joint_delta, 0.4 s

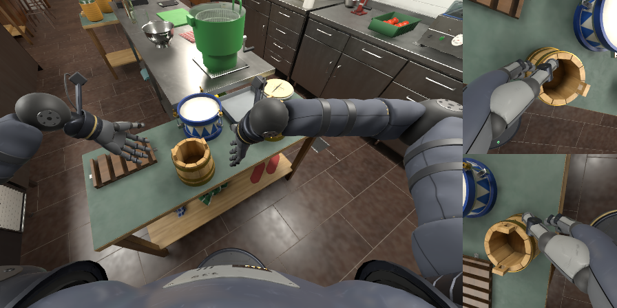R joints 82 32 -87 124 -118 70 5, 448 47 1133, 21 87 -44, 27 -49 -83, 32, tips 69 88 86, 32 130 109, 5 140 115, -21 131 110, -46 110 96. L joints 22 69 -16 123 86 -76 124, 455 237 1135, 15 -88 -44, -29 -47 83, 32, tips 69 -88 87, 32 -130 109, 5 -139 115, -21 -131 110, -46 -111 96. Torso joints 828. Base. Head 0 55. Camera 122 0 1529, 58 0 -82, 0 -100 0

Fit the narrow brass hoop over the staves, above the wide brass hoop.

done
